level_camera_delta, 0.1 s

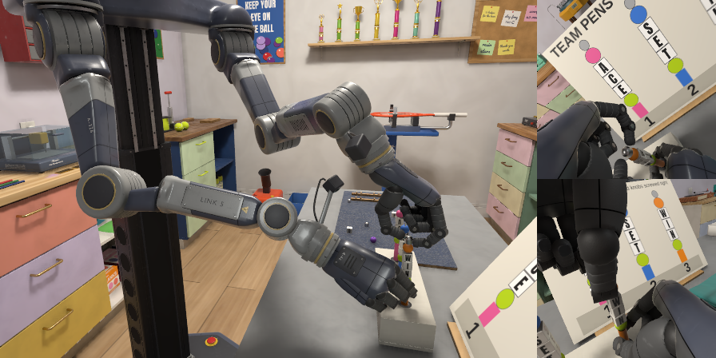R 217 334 492, 71 66 24, 43 -14 -89, 0, tips 15 35 124, 16 56 125, 7 45 64, -10 43 56, -22 42 51. L 217 254 498, 0 100 0, -97 0 25, 2, tips 7 -35 106, 28 -57 108, 6 -45 79, -10 -41 70, -22 -40 62. Base. Camera 412, 0 28 96, 100 2 0

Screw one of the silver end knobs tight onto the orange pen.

R500500500t499506498i501493498m500500500r500500500l500500500 L500500500500500500505t508503500i493495500m500500500r500500500l500500500
